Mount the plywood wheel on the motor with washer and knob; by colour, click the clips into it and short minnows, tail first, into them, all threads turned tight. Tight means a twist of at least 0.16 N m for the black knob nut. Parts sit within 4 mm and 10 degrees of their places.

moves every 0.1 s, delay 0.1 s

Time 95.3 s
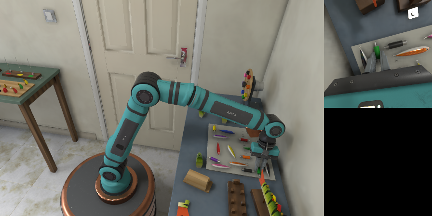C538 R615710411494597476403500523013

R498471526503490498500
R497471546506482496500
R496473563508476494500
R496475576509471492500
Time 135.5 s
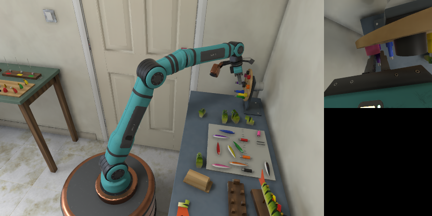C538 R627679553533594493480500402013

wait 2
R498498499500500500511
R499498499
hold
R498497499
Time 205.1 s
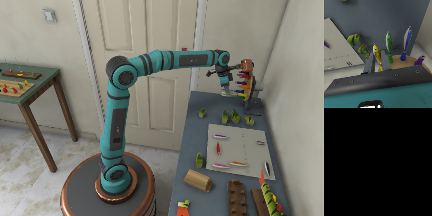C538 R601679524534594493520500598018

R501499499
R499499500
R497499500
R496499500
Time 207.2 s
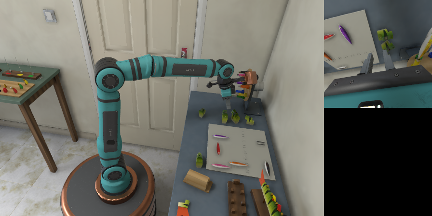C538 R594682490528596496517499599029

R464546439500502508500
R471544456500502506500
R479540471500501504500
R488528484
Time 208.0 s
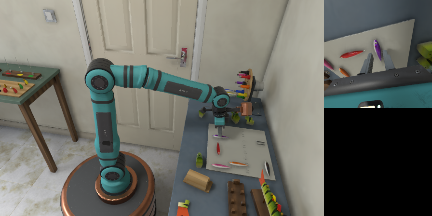C538 R580704465517598496520500598029

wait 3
R500499500
hold
hold
R499499500
hold
hold
R499506500500501500505
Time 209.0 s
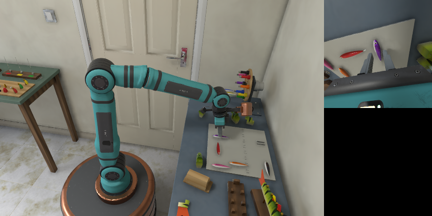C538 R581704465517598496520500598029

R499513499
R499518499
R499517499
R499511500
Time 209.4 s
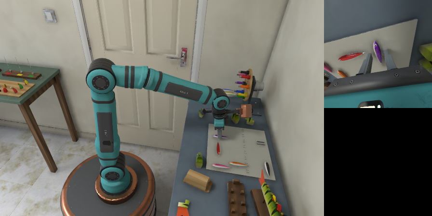C538 R581708465517598496521500598034

hold
hold
hold
hold
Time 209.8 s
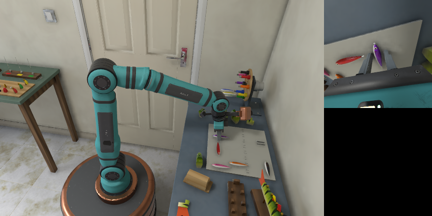C538 R581711465517598496521500598034

R499499499500500500466
hold
hold
hold
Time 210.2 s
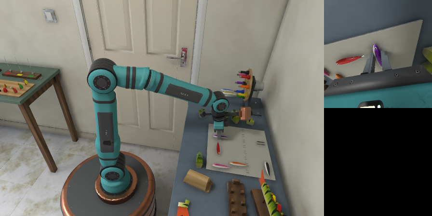C538 R581711465517598496521500598018

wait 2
R499492500
R499484502
R500473510500498499500
R502465521500496498500
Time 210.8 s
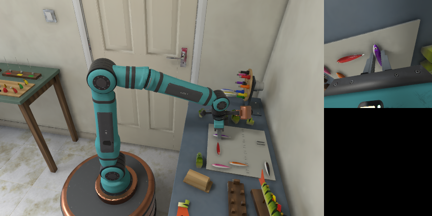C538 R581708465517598496521500598018

R504460539501493496500
R505459555501490494500
R507459567502488493500
R507458573502487492500
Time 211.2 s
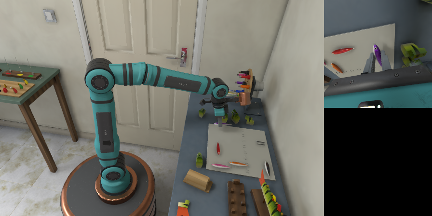C538 R582696478522598498513499599018

R508457576503487492500
R508457577503487492500
R509459579504488493500
R510463581503491495500
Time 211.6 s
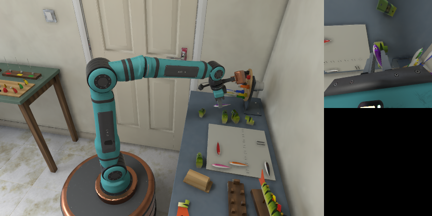C538 R585683503530595503498497600018

R513473583503497499500
R517485585502504504500
R521499585500511508500
R523509583499516511500
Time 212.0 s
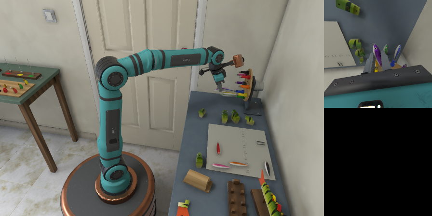C538 R590674530530595506496495600018

R524513574497518510500
R525513562497517508500
R524508542498512505500
R522505524499508503500
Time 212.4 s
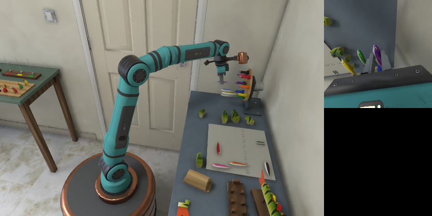C538 R598679554520598498516498599018

R514501510
hold
hold
hold
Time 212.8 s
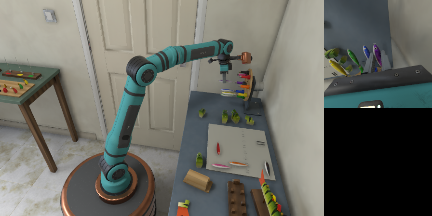C538 R603680559518598497521499598018

hold
R501499499
R503499498
R505499498499501500500
R505499498
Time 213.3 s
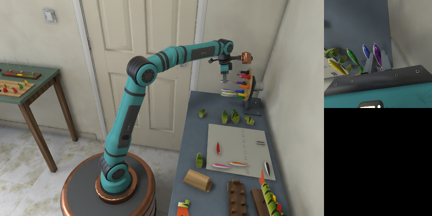C538 R604680559518598497520499598018

R506499498
R506498497
R506497497
R507498497
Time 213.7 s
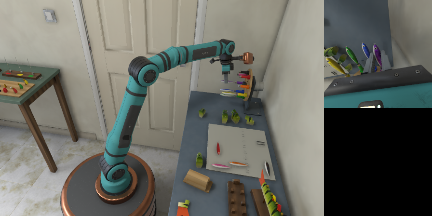C538 R606680558518598496521500598018

R506498498
hold
hold
R499500499
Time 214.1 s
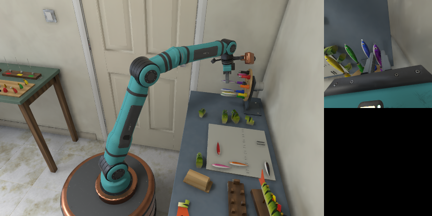C538 R607680558517598496522500598018

R497500500
R496499500
R496499500
hold
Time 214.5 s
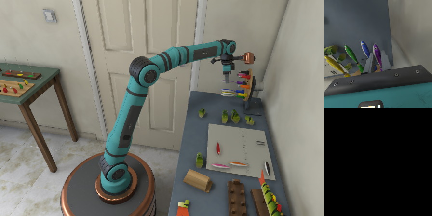C538 R607680558518598496521500598018

hold
R499499499500500500512
hold
R500499499
R499497499
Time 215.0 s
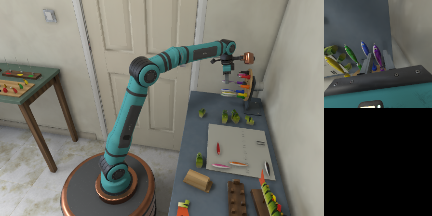C538 R607680558518598496521500598030

R495493499
R489486497500499500500
R485472483501494499500
R484461464502489498500
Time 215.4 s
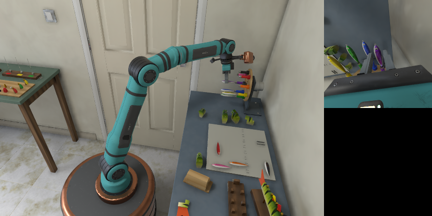C538 R605678557518598496520501598030

R486462438502486498500
R490473420501487499500
R492493412499492501500
R492508411498496503500
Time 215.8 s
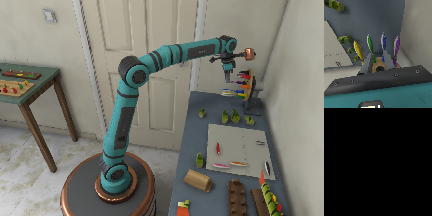C538 R602667538520598500506499600030

R491518412498500505500
R491522412498502505500
R491523412498503505500
R490524413498503505500
